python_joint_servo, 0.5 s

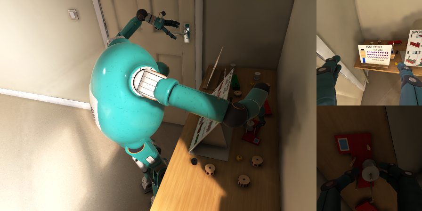R joints 61 64 -61 84 -96 74 94, 502 -325 45, 1 9 -100, -47 88 8, 44, tips 0 -31 146, 12 30 147, -12 30 147. L joints 8 65 37 132 -94 71 -96, 421 333 371, 76 -43 -49, -57 -80 -17, 126, tips 0 75 145, 12 -74 147, -12 -74 147. Torso joints 475. Base. Camera -199 -950 907, 25 74 -62, 91 -40 -11
right.servo_j([1.071, 1.120, -1.056, 1.474, -1.682, 1.294, 1.635])
right.gripper.move(0.044)
right.move_thumb(0.000, -0.031, 0.146)
right.move_index(0.012, 0.030, 0.147)
right.move_middle(-0.012, 0.030, 0.147)
left.servo_j([0.137, 1.141, 0.641, 2.304, -1.644, 1.237, -1.681])
left.gripper.move(0.126)
left.move_thumb(0.000, 0.075, 0.145)
left.move_index(0.012, -0.074, 0.147)
left.move_middle(-0.012, -0.074, 0.147)
torso.move(0.475)
base.move(0.000, 0.000, 0.000)

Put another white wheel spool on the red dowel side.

right.servo_j([1.194, 1.220, -0.985, 1.565, -1.578, 1.467, 1.672])
